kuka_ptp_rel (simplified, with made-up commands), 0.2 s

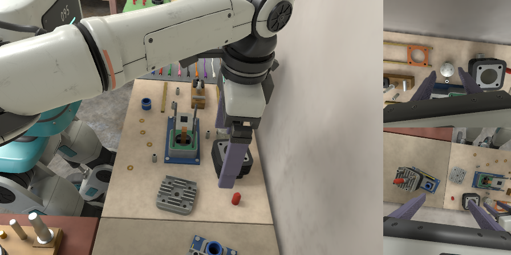R joints 129 42 -117 82 -63 95 -145, 500 -280 256, 0 0 -100, 0 100 0, 128. L joints 103 -3 -118 54 -62 76 -114, 554 -8 74, 0 0 -100, 27 -96 0, 67. Torso joints 279. Base. Camera 417 -621 644, 4 71 -70, 100 2 8

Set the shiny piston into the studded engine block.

L: PTP_REL {A1 -0.02, A2 0.05, A3 0.00, A4 0.10, A5 -0.03, A6 -0.05, A7 0.04}
